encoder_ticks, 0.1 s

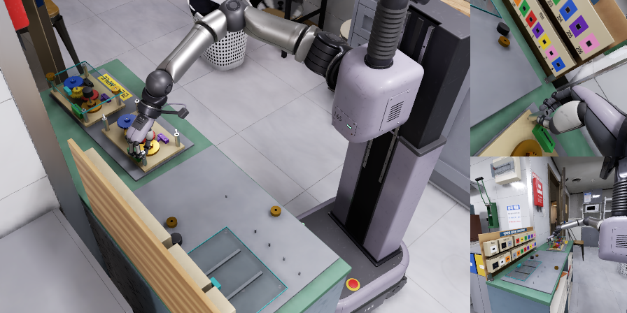R joints 113 61 54 88 -81 -36 2, 587 -268 70, 3 -1 -100, 93 36 3, 6, tips 12 30 104, 20 48 105, 5 48 105, -9 36 46. Torso joints 656. Base. Camera 845 648 1054, -35 -58 -74, -85 52 0
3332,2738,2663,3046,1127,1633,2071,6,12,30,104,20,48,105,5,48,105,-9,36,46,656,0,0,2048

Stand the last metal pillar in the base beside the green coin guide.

3321,2736,2657,3045,1123,1650,2073,0,14,39,101,19,43,103,5,43,103,-9,36,46,656,0,0,2048
